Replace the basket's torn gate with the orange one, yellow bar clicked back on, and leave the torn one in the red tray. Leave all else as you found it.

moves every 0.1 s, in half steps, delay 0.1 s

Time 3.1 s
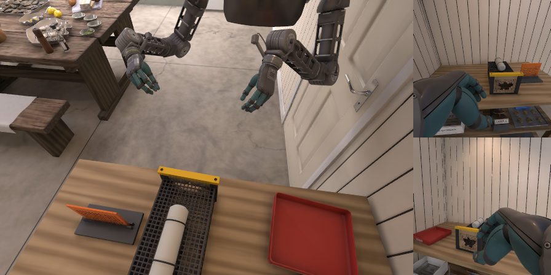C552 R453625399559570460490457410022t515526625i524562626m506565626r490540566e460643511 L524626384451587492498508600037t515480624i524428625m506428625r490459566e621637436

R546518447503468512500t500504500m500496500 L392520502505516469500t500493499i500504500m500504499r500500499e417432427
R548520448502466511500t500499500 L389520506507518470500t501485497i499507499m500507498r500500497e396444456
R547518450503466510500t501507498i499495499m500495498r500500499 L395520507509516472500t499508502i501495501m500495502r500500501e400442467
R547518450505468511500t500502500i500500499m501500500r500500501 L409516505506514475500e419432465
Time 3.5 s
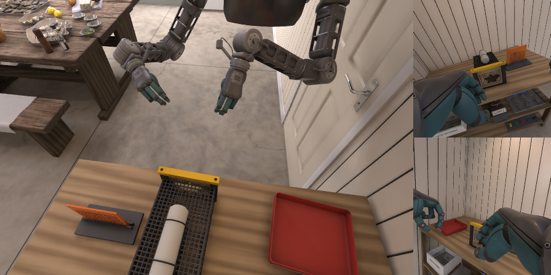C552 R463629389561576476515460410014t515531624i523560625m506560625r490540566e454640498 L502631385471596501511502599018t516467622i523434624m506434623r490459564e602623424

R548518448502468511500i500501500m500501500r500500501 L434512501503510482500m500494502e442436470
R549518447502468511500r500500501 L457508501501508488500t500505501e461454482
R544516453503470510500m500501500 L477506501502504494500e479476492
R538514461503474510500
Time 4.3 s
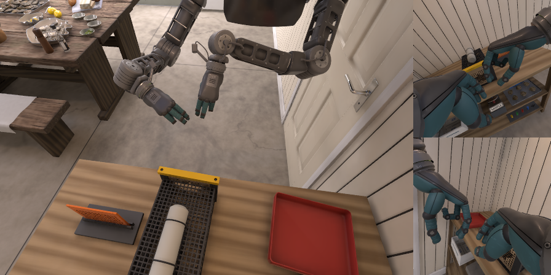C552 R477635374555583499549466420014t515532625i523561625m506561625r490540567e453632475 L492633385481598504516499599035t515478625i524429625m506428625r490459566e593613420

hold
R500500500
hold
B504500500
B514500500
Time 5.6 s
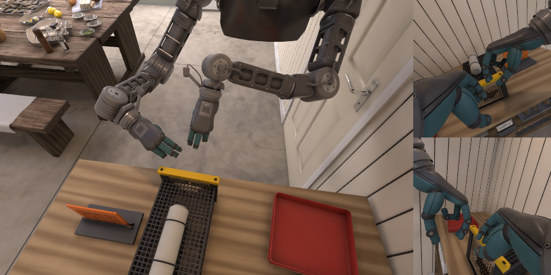C552 R471635335556583499549466420014t515532625i523561625m506561625r490540567e446632433 L486633346481598504516499599035t515478625i524429625m506428625r490459566e586613378

B548500500
B537500500
B524501500
B511501500
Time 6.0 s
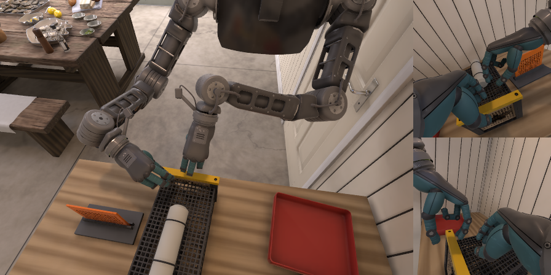C552 R468635315556583499549466420014t515532625i523561625m506561625r490540567e444632417 L483633326481598504516499599035t515478625i524429625m506428625r490459566e583613362

hold
hold
hold
hold
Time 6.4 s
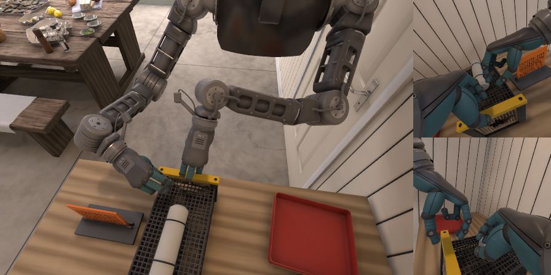C552 R468635316556583499549466420014t515532625i523561625m506561625r490540567e444632417 L483633327481598504516499599035t515478625i524429625m506428625r490459566e583613361

hold
hold
R503510500 L498510499
R507524498 L498520499e506496495
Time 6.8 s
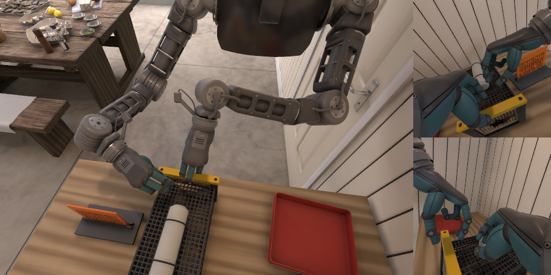C552 R468635315556583499549466420014t515532625i523561625m506561625r490540567e444632417 L483634326481598504516499599035t515478625i524429625m506428625r490459566e583613361

R512544497 L496534499e510490490
R516558495 L497542498e512486487
R516562495 L497544498e511488488
R512558497 L498536499e508486489
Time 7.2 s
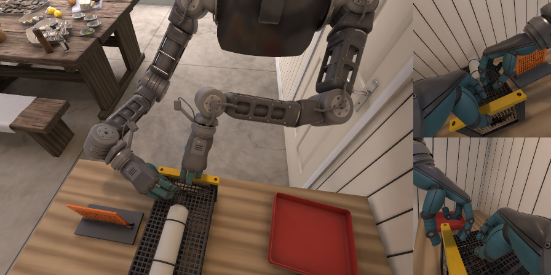C552 R471646314556583499549466420014t515532625i523561625m506561625r490540567e447635418 L482642326481598504516499599035t515478625i524429625m506428625r490459566e585611359

R506548502 L498524499e507486490
R502538504 L500514500e506488492
R499532504
R501530506
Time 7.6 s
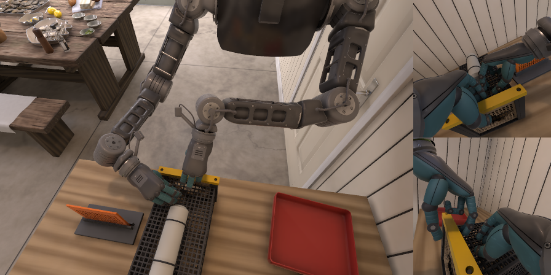C552 R471654315556583498549465420009t519537623i523561625m506561625r490540567e449636419 L482646326481598504516499599035t515478625i524429625m506428625r490459566e586609358

R504530508t496495501
R507528508t493491502
Rt492489503
Rt490487503
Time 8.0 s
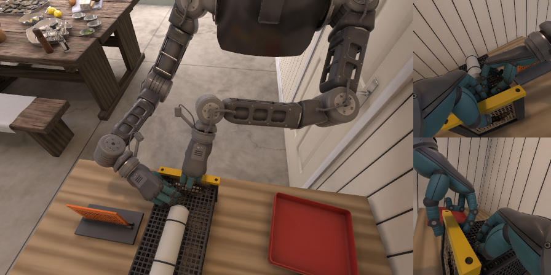C552 R471655315556583498549465420006t521541622i523561625m507562625r490540566e449637420 L482645326481598504516499599035t515478625i524429625m506428625r490459566e586609358

Rt494494502i500498500m499498500r500500499
Rt495502499i499495498m499495498r500500497
Rt496508497i499492497m499492497
Rr500500497
Rt499508497i499495498m499492498r500500497 L502500504
Rt500507497i499495498m499492499r500500497 L502502507
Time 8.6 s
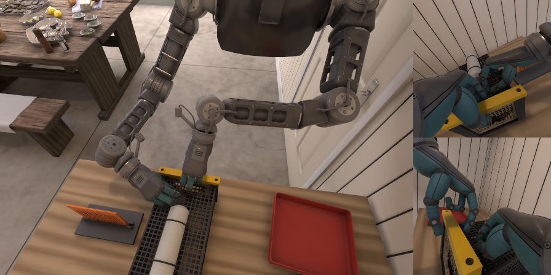C552 R471655314556583497549464421000t517546620i523556623m507561622r490540563e449637420 L482645326481598504516499599035t515478625i524429625m506428625r490459566e586609358

Rt500505498i499495499m499493499r500500497
Rt499486505i501505502m500500503r500500505
Rt499486505m500501504
Rt499486504r500500505
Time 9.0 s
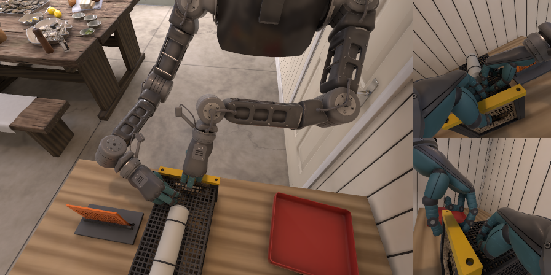C552 R471655314556583497549464421000t517545621i523559625m507561623r490540565e449637420 L482645326481598504516499599035t515478625i524429625m506428625r490459566e587609358

Rt497485504 Lt500488500i500510500m500511500
Rt496483504m499501503 L503502502500502500500t500487500i500511500m500512500e503490492
Rt496481504 Lt500494500i500506500m500505500e505484489
Rt495480505 L505502504t501492497i499502499m500503498r500500499
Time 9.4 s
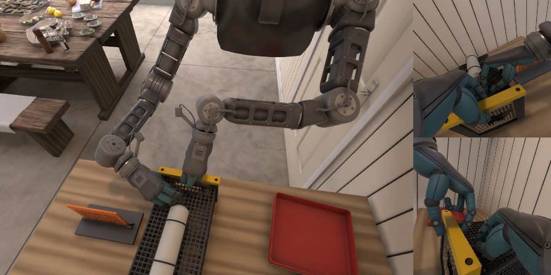C552 R471654314556583497549464420003t518542621i524561625m507560624r490540566e449637420 L482645326481598504517499599019t515471625i524437626m506436626r490459566e587607356

Rt495478505m499502503 Lt502477491i498507497m499509495r500500497e502490494
Rt494477505 Lt504465484i497515494m499516492
Rt494475505 Lt504466483i498517493m499518491r500500497
Rt494474504m499503503 Lt504465483i498518493m499519491r500500497
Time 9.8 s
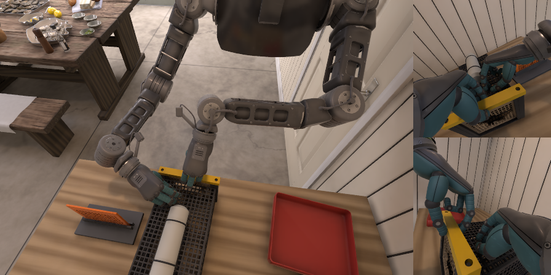C552 R471654314556582497549464420004t517541622i524561625m506559625r490540566e449637420 L482646326481598504517499599016t515467624i523437625m506436625r490459563e588606356

Rt493472504 L503498502
Rt493471504m500504503 L503494502r500500497
Rt492470504m500505502 L503488502
Rt492469504 L503478502r500499497
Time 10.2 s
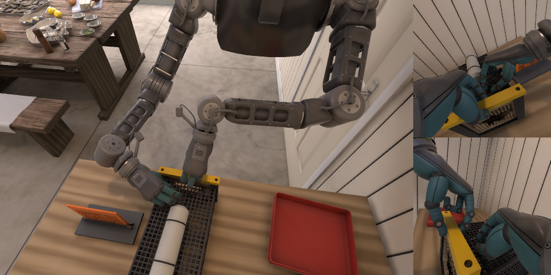C552 R471654314556582497549464420005t517540623i524561625m506559626r490540566e449637420 L482645326481598504517499599016t515467624i524437625m505436625r490459559e588606356

Rt491467503 L503472502
Rt490466503m500502500 L503478502
Rt489465502 L503480502r500499498
Rt488464502m500499499 L501486506
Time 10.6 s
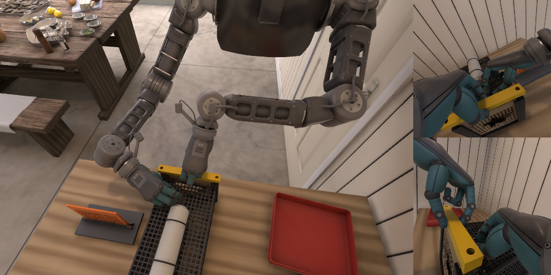C552 R471654314556583497549464420009t519539623i524561625m506564627r490540566e449637419 L482640326481598504517499599016t515467624i524437625m505436625r490458557e588604355

Rt487463502m500497498 L501492506
Rt487463502
Rt486462502
hold
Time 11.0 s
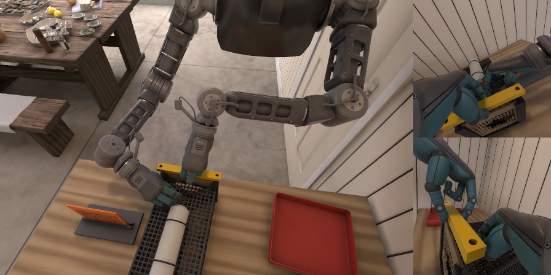C552 R471654314556583497549464420008t518538622i524561625m506561625r490540566e449637419 L482638326481598504517499599016t515467624i524437625m505436625r490458556e587603355

Rt485462502
hold
Rt485463501
Rt484463500 L500504510
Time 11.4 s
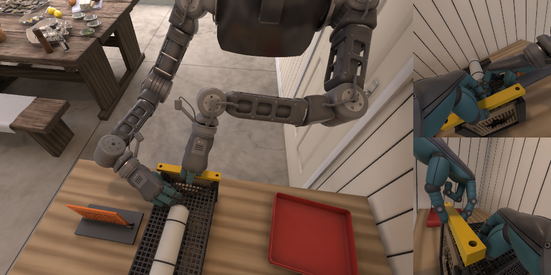C552 R471654314556582497549464420009t517537623i524561625m506561625r490540566e449637419 L482638326481598504517499599016t515467624i524437625m505436625r490458556e587604355

Rt484464500
hold
hold
hold
R502524511t484457500i500507500m500506500 L510498503t503468486i497516495m501516493r499499500
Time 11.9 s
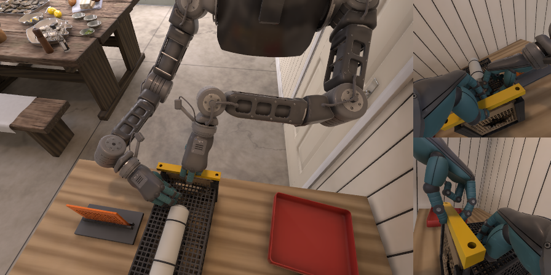C552 R472654314556583497549464420009t517537622i524561625m506561625r490540566e449637419 L482639326481598504517499599016t515467624i524437625m505436625r490458556e587604355

R502516511 L522494497t501476490i498512496m501512495
R501500508 L543486489t500482493i498509497m501509496e538492486
R497486508506502502500m500503500 L557478483t500486495i499507498m499508497e556490481
R496474509507510500500 L570470472502500501500t500488497i499506499m499507498e567490483
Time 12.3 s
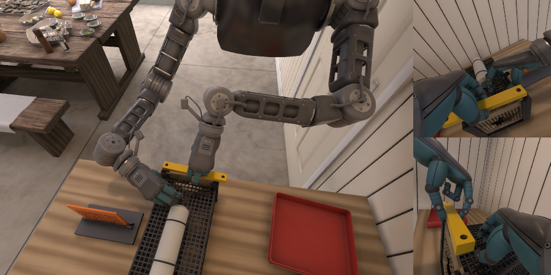C552 R472650314556583499548466419036t510516625i524567625m506567625r490540566e448636419 L490636324481598504517499599017t514468623i523437625m507435625r489457556e595603352

R495466511510516500500t493479497 L576466461502500504500t501490498i499504499m499506498e575492486
R495460511511524498500t500498500 L566464444503500510500t501491498m500505498
R495462511514530498500t510522502 L552464426504500515500t501492498i500503499
R499472514514532498500t512528502 L534464413506500522500
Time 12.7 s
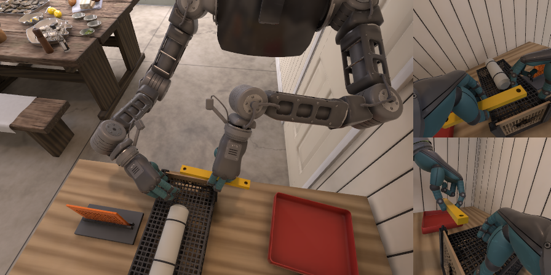C552 R470643316556583496534473410050t505502624i524568625m506567625r490540566e446637423 L503628313475597506517499598018t514469624i523437625m506435625r489457556e609601350

R507482518517532497500t510523500 L523468405505500526500t500493498i500503499
R516488519517532497500t505512499 L516468400506500529500m500504499
R521492518517532497500 L515470399506498529500e510492497
R526494519516534499500 L512472409505498526500i499502499e504488495
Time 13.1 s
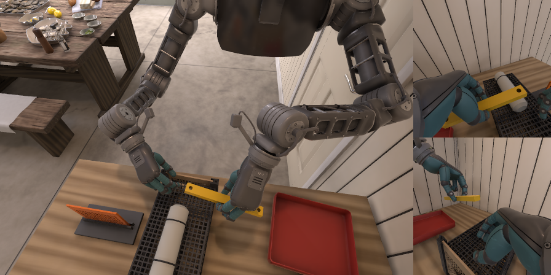C552 R474640320556583493509485401027t515526624i524568625m506567625r490540566e446639430 L507620290454588511517497598018t514469624i524437625m507435626r489457556e613601350

R529496519516534499500t500501500 L510476425503500522500t501494498
R527496517517532497500 L506482448504500515500
R524494518517532497500 L504490468503500510500t501494499r500501501
R523496517516530499500 L501496486
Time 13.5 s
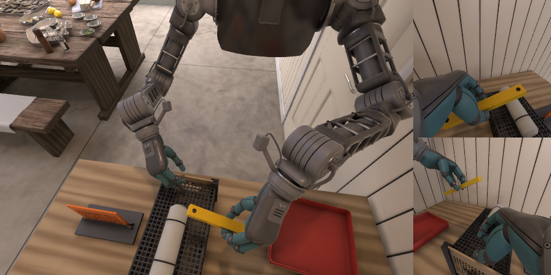C552 R479639324554583489485497401027t515526624i524568625m506567625r490540566e449641433 L508617280446583513518496598019t514470624i523436625m507435626r489457556e612599349

R519496514513524499500 L502500494499498502500i500502500
R515498511508516499500
R508498506506510499500
R503500502503506500500
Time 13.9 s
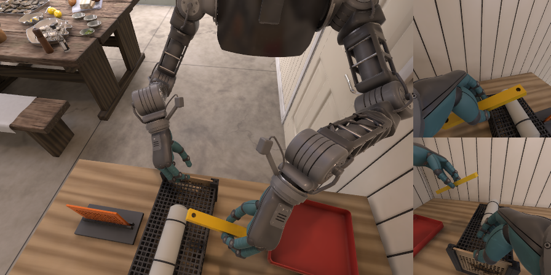C552 R482638326553584488474503403027t515526624i524568625m506567625r490540566e451642434 L508617280445583512517497598019t514469624i523436625m507435626r489458557e612599349

hold
hold
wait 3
L500500497
L498498496
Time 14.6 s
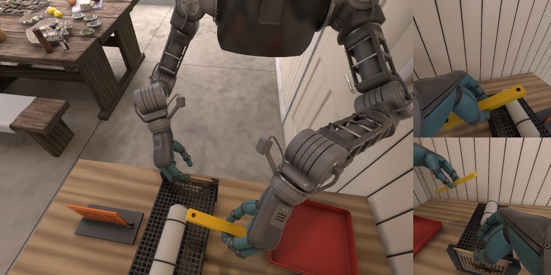C552 R482638326553584488474503404027t515526624i524568625m506567625r490540566e451643434 L508617280445583512517497598019t514469624i523436625m507435626r489458557e612599349

hold
hold
hold
R502508501
R502516501
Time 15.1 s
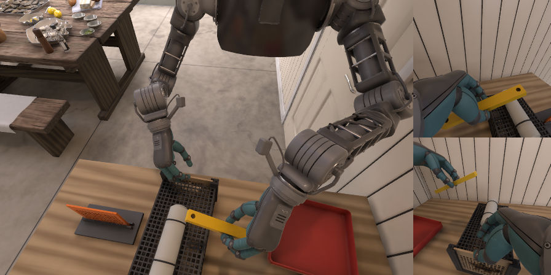C552 R482639326553584488474503404027t515526624i524568625m506567625r490540566e451643434 L508616279445583512517497598019t514469624i523436625m507435626r489458557e612599349

R503528500
R501538498500498500500t500505500i500495500m500495500
R500544500 L501500498
R500544500t500505500i500495500m500495500
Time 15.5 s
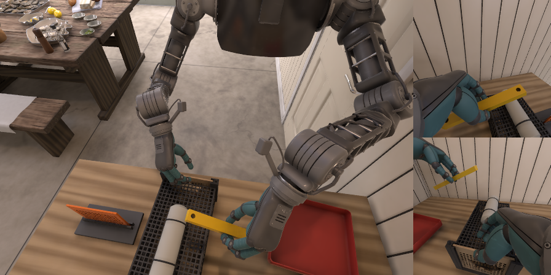C552 R482646326553584488474503403020t515529624i524564626m506564625r490540566e452644437 L508616279445583512517497598019t514469624i523436625m507435626r489458557e612599349

R500536500t500504500i500495500m500495500
R500524500t500504500i500495500m500495500
R500514500t500504500i500494500m500495500
Rt500504500i500494500m500495500
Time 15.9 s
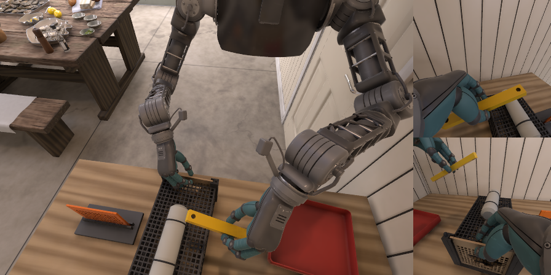C552 R482652326553584488474503403009t515534624i524558626m506558625r490540566e453644439 L508616279445583512517497598019t514469624i523436625m507435626r489458557e612599349

Rt500504500i500494500m500495500
Rt500504500i500494500m500495500
Rt500501500i500497500m500497500
Rt502523490i497489495m499490494r500500498
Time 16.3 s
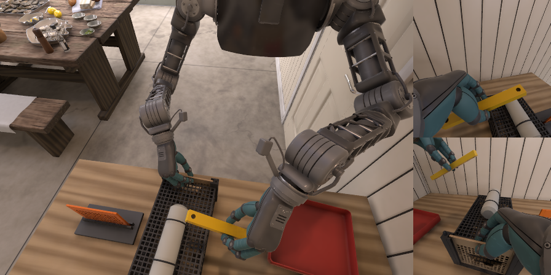C552 R482652326553584488474503403003t515536625i524553626m506554626r490540566e453645440 L508616279445583512517497598019t514469624i523436625m507435626r489458557e612599349

R500502500t506544472i494479487m498480486r500500497
Rt511554455i492471480m498473479
R498498499t511553457i493472481r500500497
R500488497i492471482r500500497
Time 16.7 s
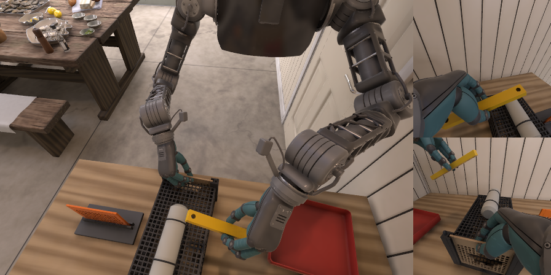C552 R482652326553584488474503403000t515539623i524552625m506553624r490540563e453645440 L508617279445583512517497598019t514469624i523436625m507435626r489458557e612599349

R500474497
R498450499r500500497
R498430499
R500412500r500501497
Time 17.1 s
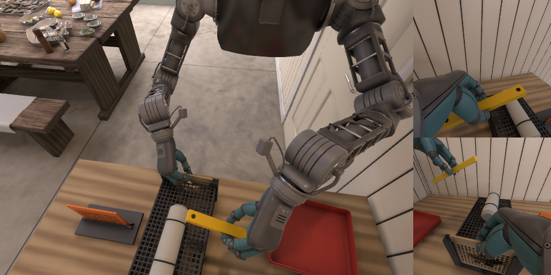C552 R482645326553584488474503403000t515540623i524552625m506553624r490540560e452643436 L508617279445583512517497598019t514469624i523436625m507435626r489458557e612599349

R500400500
R500398500
R500404500r500501498
R503412500
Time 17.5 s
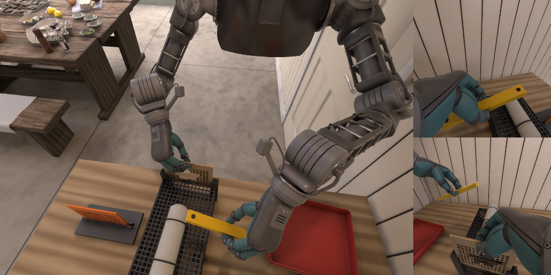C552 R482625326553584488474502403000t515540623i524552625m506553624r490541557e448639425 L508616279445583512517497598019t514469624i523436625m507435626r489458557e612599349

R510422497500500500500
R524440491496500502500
R543460482492500501500
R566486474486500502500
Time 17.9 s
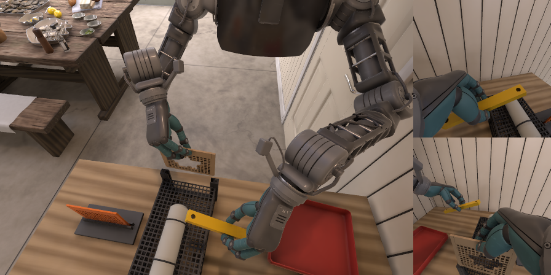C552 R487609324552584486474500403000t516540623i524553625m506553624r490542556e448634415 L508616279445583512517497598019t514469624i523436625m507435626r489458557e612599349

R581508468482500504500
R590526465481502506500
R592536463481502506500
R594540463480500503500t509551459i491469481r500501500
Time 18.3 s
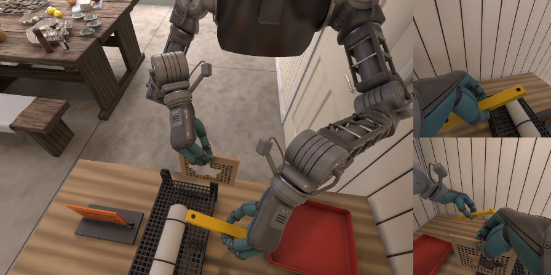C552 R502612317549584476474488404000t516540623i524553625m506553624r490542556e456638413 L508616279445583512517497598019t514469624i523436625m507435626r489458557e611599349

R592542463480500503500
R592544463481502506500
R593544461481502506500e545512496
R593544461482502504500e529500487
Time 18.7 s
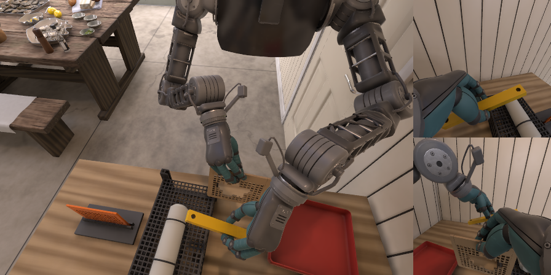C552 R524622308546581463474472407000t516540623i524552625m506553624r490543556e467641412 L508616279445583512517497598019t514469624i523436625m507435626r489458557e611599349

R593542461483500503500e512488474
R593542461483500503500e504480461
R593542461482500504500e510476455 Lt502494498i500502499m499504498
R590542462482502504500e536488464
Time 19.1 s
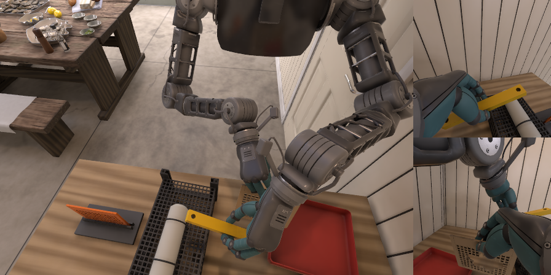C552 R544631299543577453475460412000t516540623i524552625m506553624r490543556e469638405 L508617279445583512517497598019t515469624i523436625m507435625r489458557e612599349

R590542462484502505500e565498476
R593544461485502504500e581504485
R592542463483500503500e582498483
R582538466485500504500e562486476 Lt499494499
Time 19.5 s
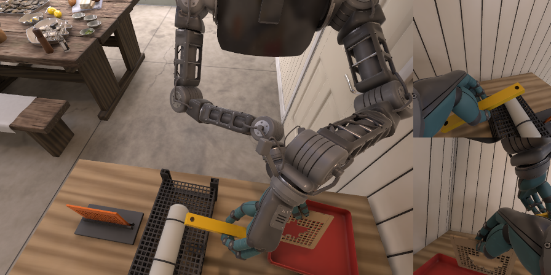C552 R560639292540573445475451416000t516540623i524552625m506553624r490543556e484638400 L508617279445583512517497598019t516469624i524436625m506436625r489458557e612599349

R567530473488500503500e543474465
R547522480490502503500e527474470
R529514487494502501500e517482480
R512508494
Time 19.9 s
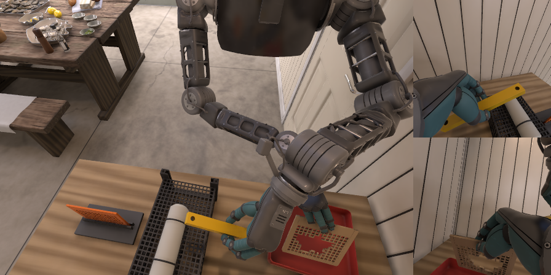C552 R573645287538569439476443421000t516540623i524553625m506553624r490543556e491633395 L508616279445583512517497598019t515470624i524436625m506436625r489458557e612598349

R504502498
hold
hold
R498516499e492496494
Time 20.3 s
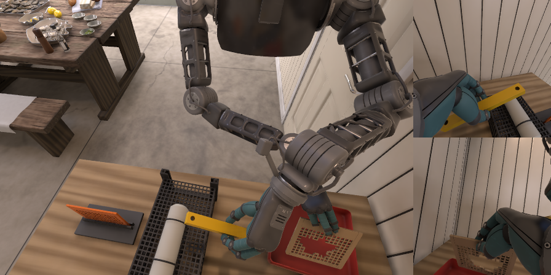C552 R574646286538569439476443421000t516540623i524553625m506553624r490543556e492633394 L508616279445583512517497598019t515470624i524436625m506436625r489458557e612599349

R500536500e488492489
R497552500e488490489
R502554501t506543473i493475486m498479486e494490491
R502544504t501516494i498491496m499492496e495494494
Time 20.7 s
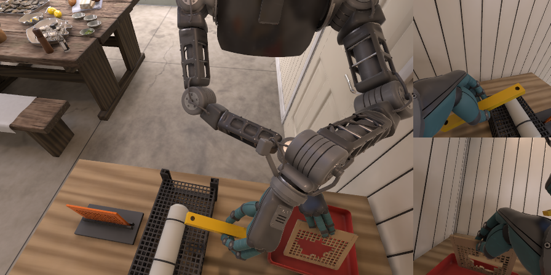C552 R574653286538569438476443421000t516540623i524553626m506553624r490543556e490631392 L508616279445583512517497598019t515470624i524436625m506436625r489458557e612598349

R503532510t500499500i500501500m500501500e495498496
R502522511t500497500i500503500m500503500e494498498
R502518514t500496499i500505500m500505499e494498498
R504518515t500487500i500516500m500514500r500498504e493498500 Lt499494498m500503499
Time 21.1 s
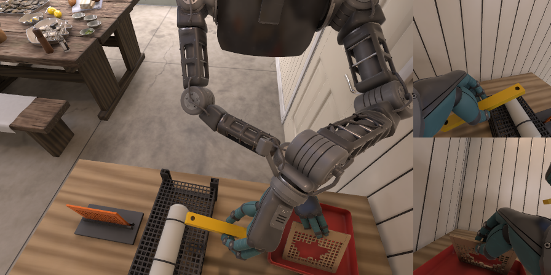C552 R574660288538569438476443421004t515536624i524555626m506555625r490543556e489630391 L508616279445583512517497598019t515470624i524436625m506436625r489458557e612599349

R504522518t500487500i500514499m500514500r500497506e496498499
R504530518t500491501i499509500m500509501r500498508e495496496
R507536518504500498500t500498501e498494493
R505540514510498497500r500500504e498490489
